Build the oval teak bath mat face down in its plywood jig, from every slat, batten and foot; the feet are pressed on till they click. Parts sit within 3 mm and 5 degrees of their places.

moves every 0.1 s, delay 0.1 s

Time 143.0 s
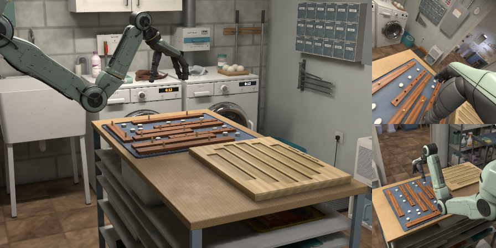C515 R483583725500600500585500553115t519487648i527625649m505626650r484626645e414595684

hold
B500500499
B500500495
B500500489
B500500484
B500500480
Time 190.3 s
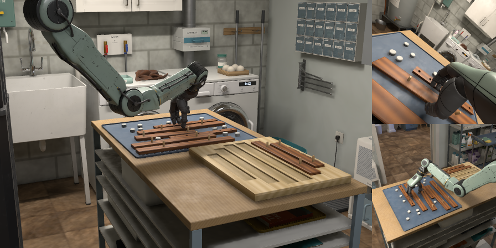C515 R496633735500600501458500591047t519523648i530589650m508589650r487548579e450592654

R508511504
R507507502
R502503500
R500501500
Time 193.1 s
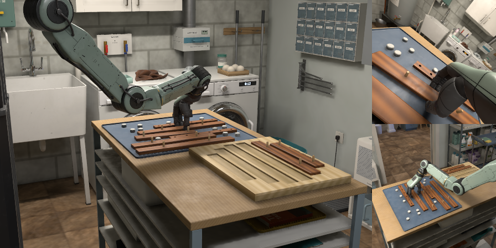C515 R498637736500600500458500591036t520529648i530583650m508583649r487548577e452589655

R501478499t501517496i499491498r500500497
R506467492r500500497
R512462482500502500500r500500497
R520469471501509500500r500501497
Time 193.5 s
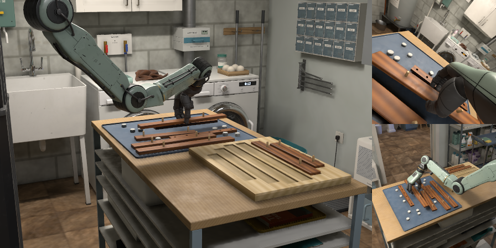C515 R500626734500600500459500591035t520529648i530583650m508583649r487548573e453589655

R526480464501515500500
R527490460501517501500r500501497
R528496459500518501500
R528499460500518500500
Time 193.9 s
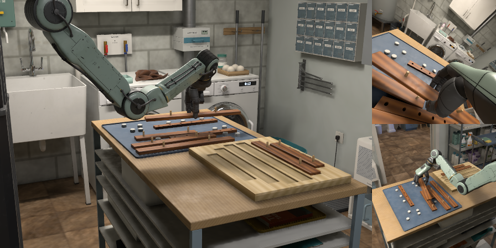C515 R511618718500600502480498598035t520529648i530583650m508583649r487550569e455592646

R528500461500518499500r500502499
R527500461500517499500
R527500460500517500500
R528500460501518500500
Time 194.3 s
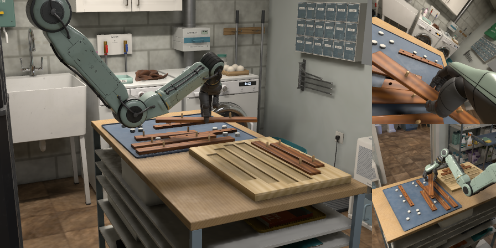C515 R523618700501600502507498600035t520529648i530583650m508583649r487551568e454596636

R527500460501518499500
R527499460500518499500
R528499461500517499500
R527500461500517499500
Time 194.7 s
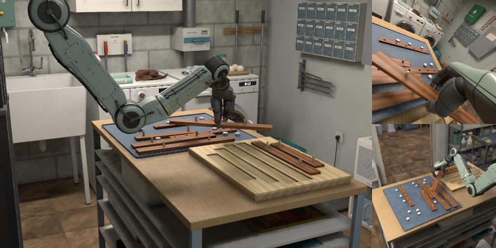C515 R536618682502600504535496594035t520529648i530583650m508583649r487552568e454598628

R527500460500518499500
R527500460500518499500
R528499461499517499500
R528499461499517499500
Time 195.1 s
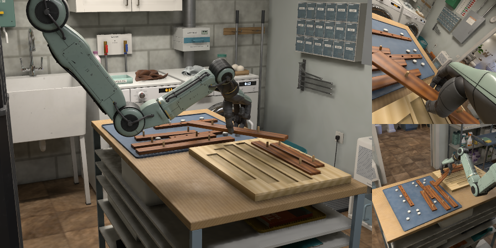C515 R548619664504600503559495581035t520529648i530583650m508583649r487552568e455599621

R527499461500518498500
R527500461500518498500
R527500461500517499500
R527501461499517499500
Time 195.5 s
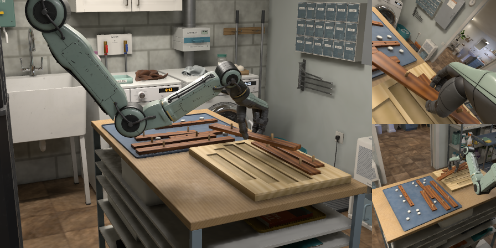C515 R561619646506600502579494562035t520529648i530583650m508583649r487552568e458598616

R527503462499517498500
R524508467500513498500
R519513473500508499500
R511515485499504499500
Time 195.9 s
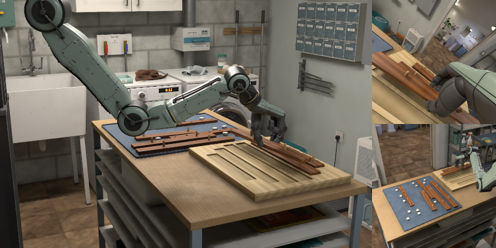C515 R572622630507600501590493543035t520529648i530583650m508583649r487552568e461596611

R503513496
R499507502
Rt503517497r499500499
hold
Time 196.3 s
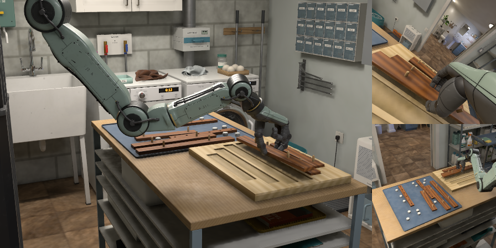C515 R573626627508600500591493541035t520529648i530583650m508583649r487552568e461596610

R500500500
R500501500
R500505500
R500509501501500500500
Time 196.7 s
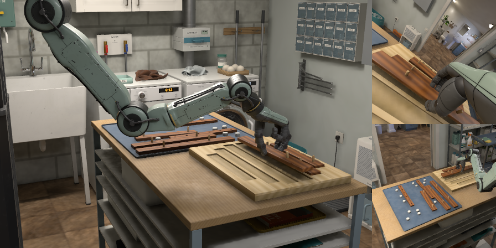C515 R574627627508600500591493541035t521529649i530583650m508583649r486552567e461596610

R500509501
R499506500t501517496m499492498
R497503501
R495501501
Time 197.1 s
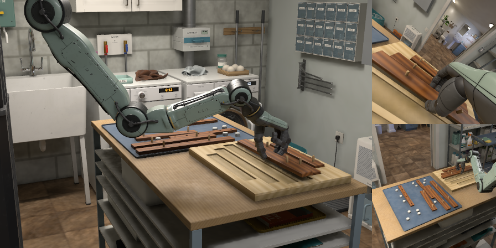C515 R573630628508600501591492541035t521529649i530583650m508583650r486552567e460596610

R497501501
R501501501
hold
hold
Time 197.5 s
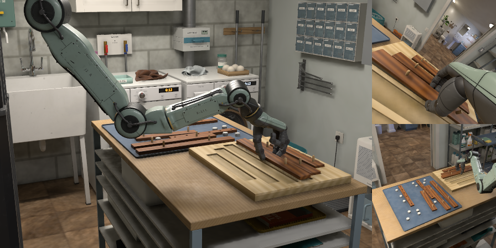C515 R573631628508600501591492541035t521529649i530583650m508583650r486552567e459597610

hold
R500500500t500512497i500494498m500495498
Rt500503500i500498500m500498500
Rt500499500i500501500m500501500
hold
Ri500501500m500501500
Rt500499500i500502500m500501500
Rt500498500i500504500m500503500
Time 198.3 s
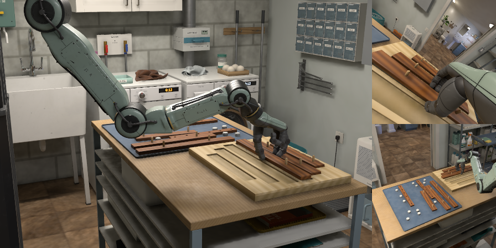C515 R573631628508600501591492541038t521527649i531584650m508584650r486552567e459597610

Rt500498500m500504500
R500501500i500505500
Rm500503500
hold
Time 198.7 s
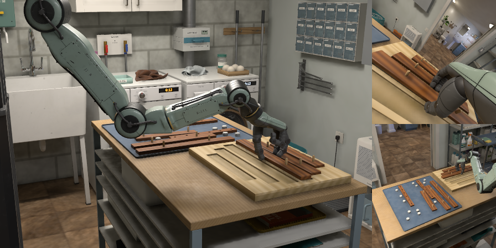C515 R573631628508600501591492541043t521525649i530586649m508586650r486552567e459597610

Ri500504501
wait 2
R501491501i500505501
R500481504
R495477519501500499500i501500500m500499500r500499502
R488481534502500497500i500497500r500499506
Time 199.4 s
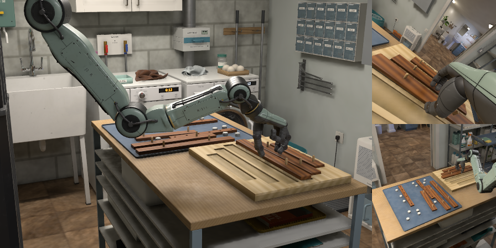C515 R573627629508600501591492541046t521525649i530591650m508588650r486552567e460596611

R484488545502500495500t499500499
R484494549503500494500t499500500i500498500r501499507
R484498550504500494500r501499506
R484500549505500493500r500499505
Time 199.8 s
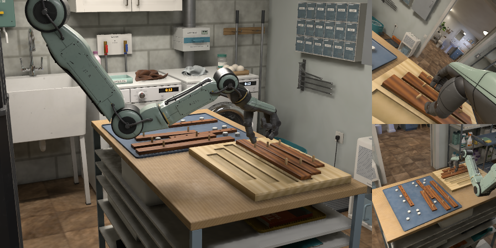C515 R567621647515599504590484540044t520525649i530588650m508587650r486550574e454600617

R483501550505499493500r500499504
R483502549504499494500
R486505543503500495500
R490507534502500497500
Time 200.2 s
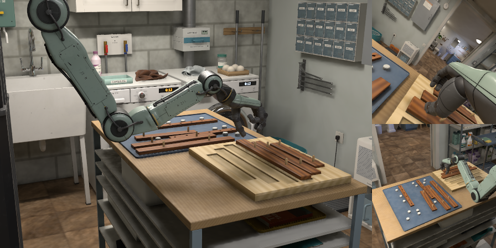C515 R560621670525596511588473539044t520524649i531588650m508587650r487549580e445605624

R494509519
R498509505501500499500
hold
hold
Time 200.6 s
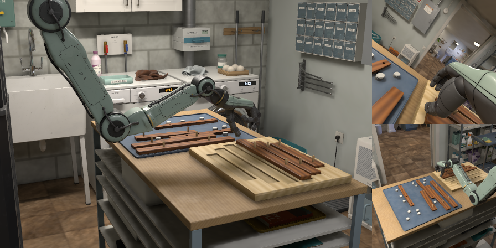C515 R557624680528595512587469538044t520525649i531588650m508587650r487549580e441606626

R500500500
hold
R500502500
R500507500
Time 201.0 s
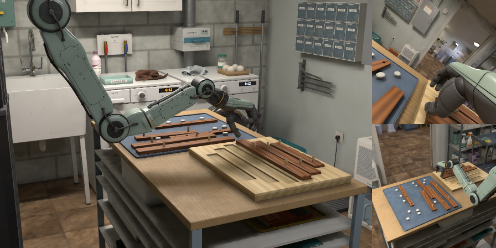C515 R558625680528595513587469538044t520525649i531588650m508587650r487549580e441606626

R500511499
R501508498
R502503497
R502500497
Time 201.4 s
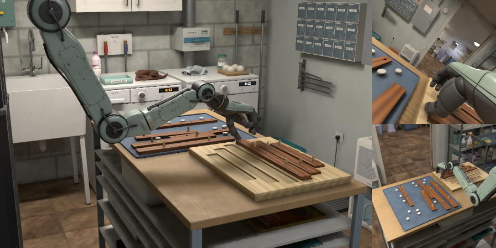C515 R558628679528595513587469538044t520524649i531588650m508587650r487549580e440606626

R501500497t500501500
R500499499
R499497501
hold
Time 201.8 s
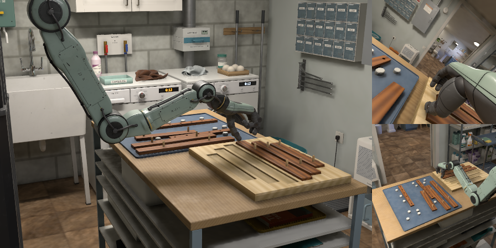C515 R558628678528595513587469538043t520525649i531588650m508587650r487549580e440606625

hold
R500500501
hold
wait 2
R500491498
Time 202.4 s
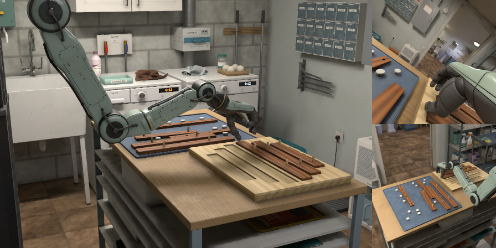C515 R558628679528595513587469538043t520525649i531588650m508587650r487549580e440606626

R501483494
R506484479
R510489463
R513494454
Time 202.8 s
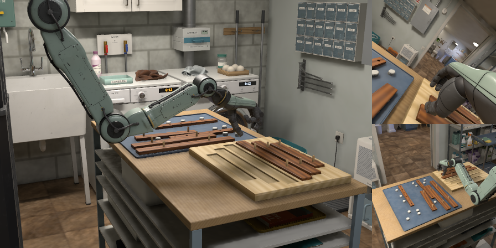C515 R560622672529595512587469538043t520525649i531588650m508587650r487549580e442606624

R514497452
R514499451
R513500451
R513501451
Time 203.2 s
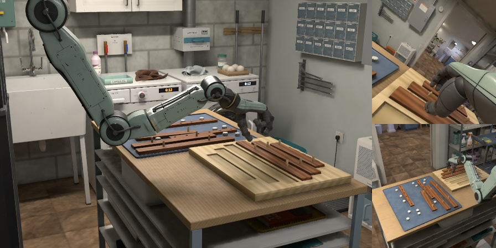C515 R565621650528595513587469538043t520525649i531588650m508587650r487549580e445605617

R513501453
R512504459
R509507467
R505509482
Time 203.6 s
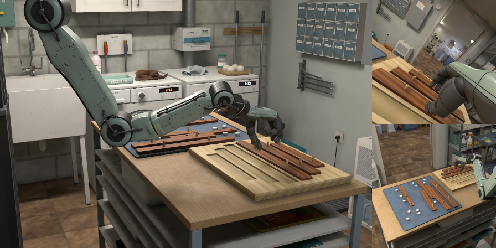C515 R571622631528595513587469538043t520525649i531588650m508587650r487549580e448604609

R501509495
R500506500
hold
hold
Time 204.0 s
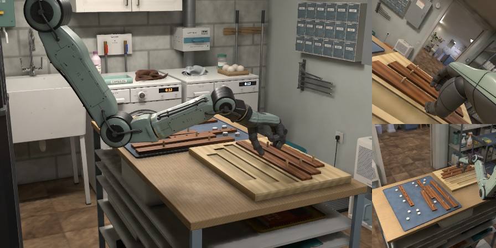C515 R572625628528595513587469538043t520525649i531588650m508587650r487549580e448604608

hold
R499506500
R500512501
R501509501
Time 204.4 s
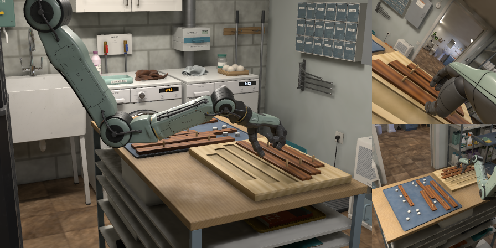C515 R571627628528595513587469538043t520525649i531588650m508587650r487549580e448604608

R503502501
R503500501
R503500502
R500499501
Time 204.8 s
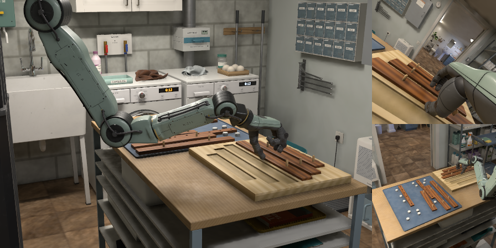C515 R573628628528595513587469538043t520525649i531588650m508587650r487549580e448604608

R498497499
hold
hold
hold
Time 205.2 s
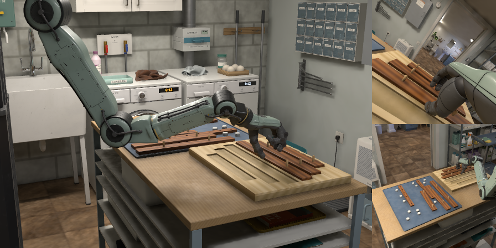C515 R572628628528595513587469538043t520525649i531588650m508587650r487549580e448604608

R500499500
R500494500e500494500
R500486500e500486500
R500480500e501480500
R499477500e501479500
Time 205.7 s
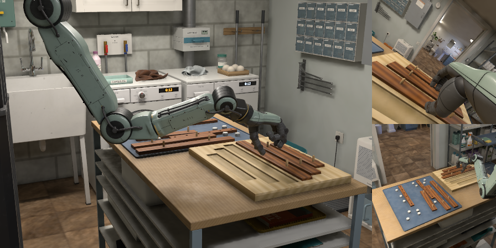C515 R572623628528595513587469538043t520525649i531588650m508587650r487549580e448601608

R500479500e500479500
R500485500e500481500
R500493500
hold
